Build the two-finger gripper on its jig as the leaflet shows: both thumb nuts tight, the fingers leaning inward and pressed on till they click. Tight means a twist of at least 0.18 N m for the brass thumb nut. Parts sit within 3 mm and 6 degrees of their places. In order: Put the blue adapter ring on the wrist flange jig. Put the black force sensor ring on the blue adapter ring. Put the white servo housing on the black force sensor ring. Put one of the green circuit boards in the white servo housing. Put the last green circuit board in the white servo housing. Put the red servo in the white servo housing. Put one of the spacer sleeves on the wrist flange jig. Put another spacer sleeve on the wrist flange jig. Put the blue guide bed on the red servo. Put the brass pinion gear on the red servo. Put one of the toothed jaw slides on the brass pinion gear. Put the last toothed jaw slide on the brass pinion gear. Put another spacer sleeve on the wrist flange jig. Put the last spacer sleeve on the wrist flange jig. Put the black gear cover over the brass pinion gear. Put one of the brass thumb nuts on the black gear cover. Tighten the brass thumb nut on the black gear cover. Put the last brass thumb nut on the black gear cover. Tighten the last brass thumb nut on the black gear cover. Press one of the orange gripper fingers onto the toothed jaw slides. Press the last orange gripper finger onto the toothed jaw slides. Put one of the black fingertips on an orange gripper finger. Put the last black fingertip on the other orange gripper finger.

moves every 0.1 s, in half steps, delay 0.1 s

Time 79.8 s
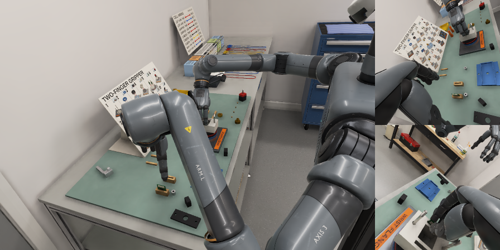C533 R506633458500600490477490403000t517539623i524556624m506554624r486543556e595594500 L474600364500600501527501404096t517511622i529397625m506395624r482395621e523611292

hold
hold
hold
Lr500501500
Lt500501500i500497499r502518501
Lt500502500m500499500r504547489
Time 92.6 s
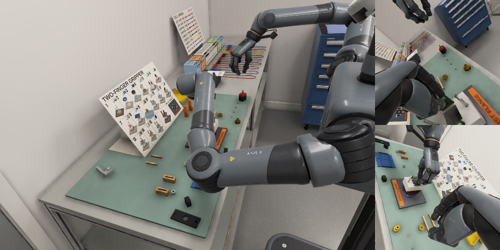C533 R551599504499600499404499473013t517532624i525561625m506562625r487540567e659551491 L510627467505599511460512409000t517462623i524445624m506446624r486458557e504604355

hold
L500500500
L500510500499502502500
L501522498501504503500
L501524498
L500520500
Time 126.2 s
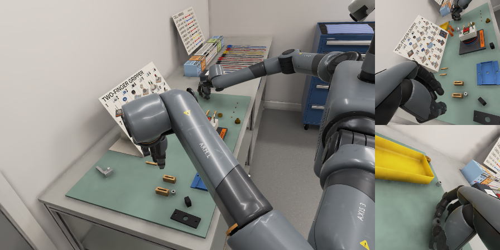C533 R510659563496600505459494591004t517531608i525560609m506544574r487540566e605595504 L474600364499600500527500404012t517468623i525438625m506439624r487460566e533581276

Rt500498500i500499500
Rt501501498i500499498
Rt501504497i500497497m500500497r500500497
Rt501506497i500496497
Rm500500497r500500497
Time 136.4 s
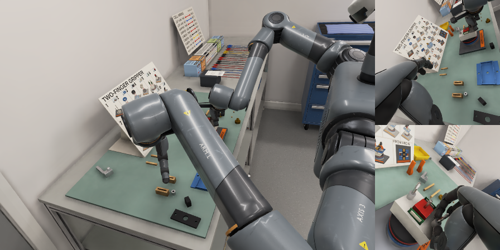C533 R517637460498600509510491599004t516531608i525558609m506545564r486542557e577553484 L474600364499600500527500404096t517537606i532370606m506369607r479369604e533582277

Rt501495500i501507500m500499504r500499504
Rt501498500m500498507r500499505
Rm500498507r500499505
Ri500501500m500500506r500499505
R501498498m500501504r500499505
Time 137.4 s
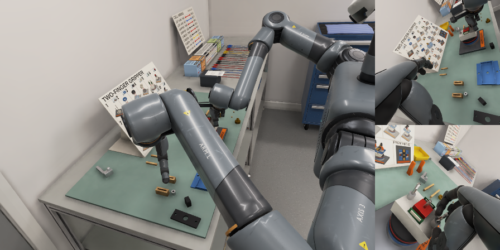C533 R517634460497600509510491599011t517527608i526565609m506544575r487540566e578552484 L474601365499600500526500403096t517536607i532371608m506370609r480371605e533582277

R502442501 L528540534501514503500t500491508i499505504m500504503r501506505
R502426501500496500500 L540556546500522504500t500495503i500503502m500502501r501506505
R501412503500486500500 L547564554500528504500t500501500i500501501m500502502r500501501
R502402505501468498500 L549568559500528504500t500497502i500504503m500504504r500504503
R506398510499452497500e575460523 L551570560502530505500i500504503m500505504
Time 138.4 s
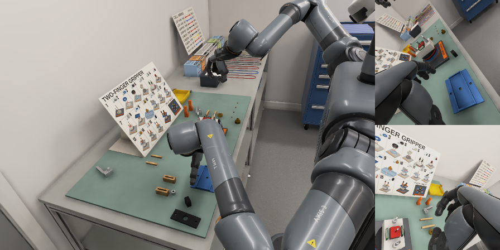C533 R521589467494600504448493585011t517527608i526565609m506544575r487540566e610539494 L497634392492600503479501402096t517523618i530381616m506381618r481382614e525595284

R548466581497434496500 L538554545503522504500t500502498i500501501m500499500r500499500
R552492585498434495500 L530540534503514504500m500499500r500499499
R553506588500434496500 L519524520501508503500t500500499m500499499r500499499
R556514587500436496500 L508510506
R558522582500436496500 Lt500501500
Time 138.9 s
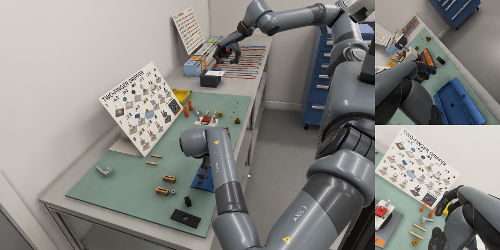C533 R535584489496600500408496538011t517527608i526565609m506544575r487540566e645551498 L504645402490599505464501407096t517523616i530383617m506382618r481382614e521606292

R559528575500434496500
R559536557501436498500
R554546531501442498500
R539550510502454496500
R521546502501470498500
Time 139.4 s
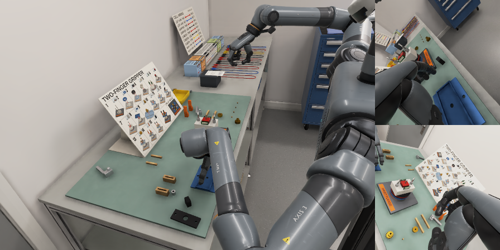C533 R550595504498600499402498479011t517527608i526565609m506544575r487540566e661558493 L505645402489599505464501407096t517525616i530383617m506382618r481382614e521606292

R506532501501486498500 L498500499
R502516501
hold
R500500500500500500500
hold
hold
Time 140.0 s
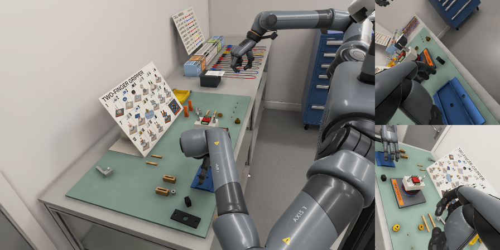C533 R551600504499600499404499473011t517527608i526565609m506544575r487540566e661558493 L504645402490599505464501407096t517525616i530383617m506382618r481382614e521606292

L499518502
L499534502
L497542501
L498542499
L500536500
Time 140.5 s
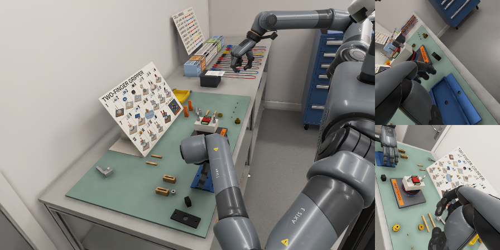C533 R551600504499600499404499473011t517527608i526565609m506544575r487540566e661558493 L504653402490599505464501407096t517525616i530383617m506382618r481382614e522608292

L500530500
L500518500
hold
hold
Lt500498500i500503502m500502502r500503502
Lt500496501i499506503m500504503r501505503
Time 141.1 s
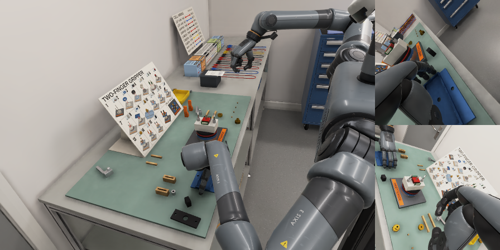C533 R551600504499600499404499473011t517527608i526565609m506544575r487540566e661558493 L504658402490599505464501407096t517525616i530383617m506382618r481382614e523611293

Lt500495501i499506503m500505503r501505503
Lt500495503i499505503m500505503r501505503
Lt500496503i500498500m500505503r500504503
Lt500496502i500498499m500505503r500504503
Lt500501499m500506503r501505502
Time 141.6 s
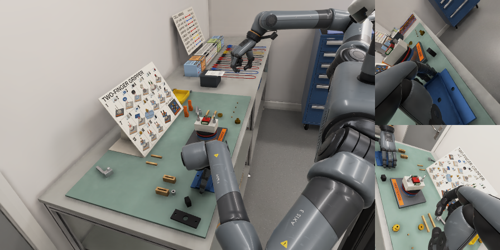C533 R551600504499600499404499473011t517527608i526565609m506544575r487540566e661558493 L504658403490599506464501407096t517519619i530387620m506388622r482389619e523611293

Lt500503498m500507502r501507501
Lm500508501
Lm500508501r501506500
Lt500495502i500503501m500503501r500498500
Lt500488504i500507503m500504501
Lt500482505i499510503m500507501
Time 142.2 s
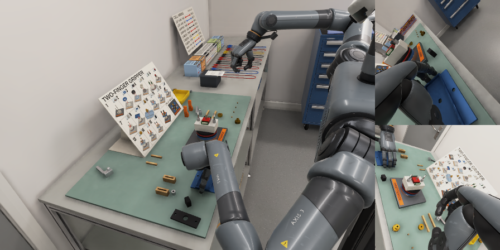C533 R551600504499600499404499473011t517527608i526565609m506544575r487540566e661558493 L504658403490599506464502407096t517518619i530388620m506390623r482396621e523611293

Li500508503m500509502
R500500500 L502502501i500509503m500511502r500501500
L502492501i499510503m500512502
L502480501
L499464502
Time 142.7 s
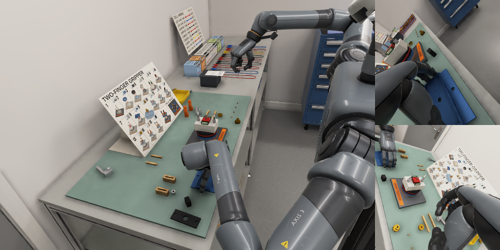C533 R551600504499600499404499473011t517527608i526565609m506544575r487540566e661558493 L504657402490599505465501406096t517515620i530389620m506389623r482395621e522610292

L500456500
L500458500
L500468500
L500482500
hold
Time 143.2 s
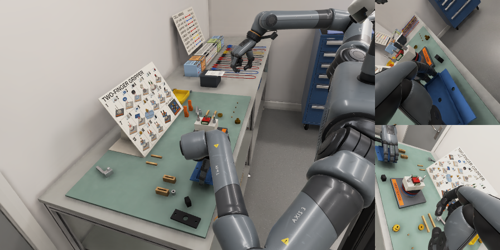C533 R551600504499600499404499473011t517527608i526565609m506544575r487540566e661558493 L504647402489599505464501407096t517515620i530389620m506389623r482395621e521607292

hold
hold
L493478510
L487454523
L482434538
L482424551
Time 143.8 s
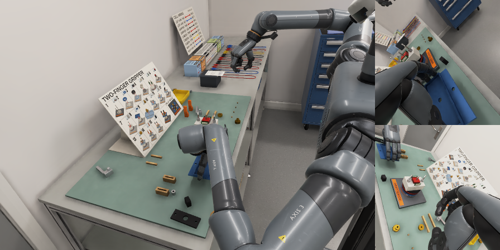C533 R551600504499600499404499473011t517527608i526565609m506544575r487540566e661558493 L503642405490599505464501407096t517515620i530389620m506390623r482395621e518606295

L491424569
L502434583
L511444592t499488502m500512502
L516452596
L519456598
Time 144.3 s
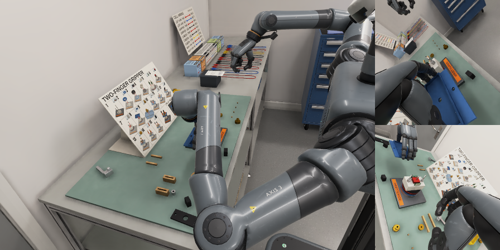C533 R551600504499600499404499473011t517527608i526565609m506544575r487540566e661558493 L501624424490599505464501407096t517515620i530389620m506389623r482395621e506604316

L520460601
L522468602
L521476599
L518496587t500489503i500511504
L514518571502498501500
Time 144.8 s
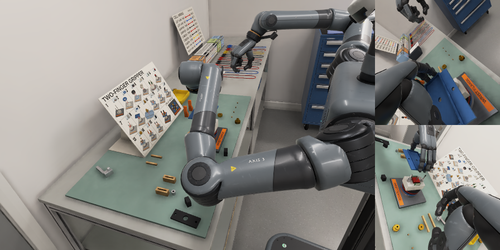C533 R551600504499600499404499473011t517527608i526565609m506544575r487540566e661558493 L506614452490599504464501407096t517514620i530389620m506389623r482395621e502599345

L509532542
L503534512502500501500i500508503m500510502
L498524499
hold
hold
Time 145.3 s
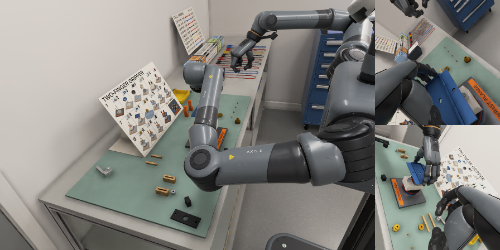C533 R551600504499600499404499473011t517527608i526565609m506544575r487540566e661558493 L508621462490599504465500406096t517516620i530390621m506390624r482395621e503601353

hold
L500504500501500498500
L500508500500500496500e499498497
L500510500
L500510500
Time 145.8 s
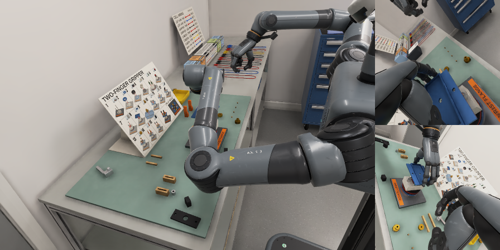C533 R551600504499600499404499473011t517527608i526565609m506544575r487540566e661558493 L508622462491600505465501406096t517515621i530390621m506390624r482395621e503601353

hold
L500502500
hold
Lt500489502i500510503m500512502
L501500498
L501510498
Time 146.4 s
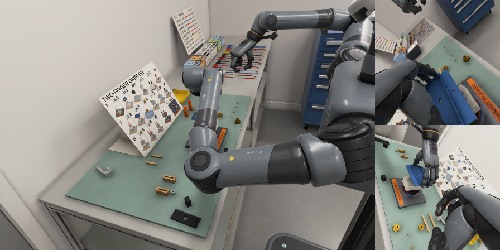C533 R551600504499600499404499473011t517527608i526565609m506544575r487540566e661558493 L508624462492600505465501406096t517515621i530390621m506390624r482395621e503601353

L500520500
L500522500
L500518500
L500516500
L501512498
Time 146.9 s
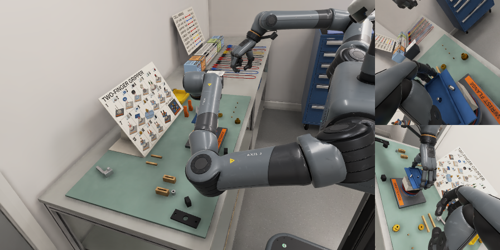C533 R551600504499600499404499473011t517527608i526565609m506544575r487540566e661558493 L508629463492600505465501406096t517515621i530389621m506390624r482395621e504604352

hold
L500500500
hold
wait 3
Rt500497504i500504506m500500505
Rt499487512i501517514m500502521
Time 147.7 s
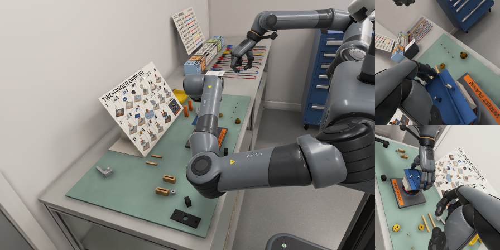C533 R551600504499600499404499473012t517527609i526566611m506544576r487540566e661558493 L508630462492600505465501406096t517515620i530389621m506390624r482395621e504604352

Rt500474515i503531515m500523541
Rt501470510i503530507m500555542
Rt501474502i502521499m500552525
Rm500535507
Rm500517500
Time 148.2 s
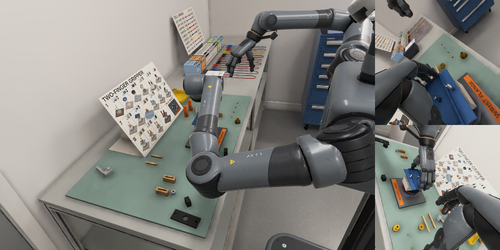C533 R551600504499600499404499473091t517492623i529604624m506595625r487540566e661558493 L508630462492600505465501406096t517515620i530390621m506390624r482395621e504604352

Rt500497499
Rm500504499
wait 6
Lt499490502i500511503m499513502
hold
hold
hold
Lt499492502i500507503m500509502
Lt500497501i500502501m500503501
Lt500501500i500500499m500499500
Lt500501499i500499499m500499499r500498500
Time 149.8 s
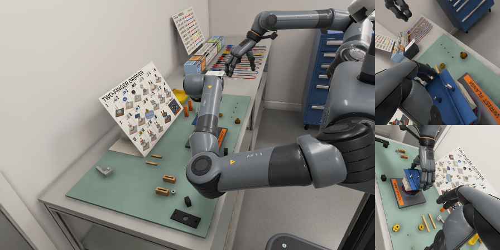C533 R551600504499600499404499473096t517487622i529606623m506607624r487540566e661558493 L508630462492600505465501406096t517516620i530389621m506390624r482395621e504604352

Lt500502499i500498499m500498499r500497500
Lt500502498i500498498m500498498r500497500
Lt500504498i500497498m500497498r500496499
Lt500503498m500495496r499494497
Li500499500r499493495
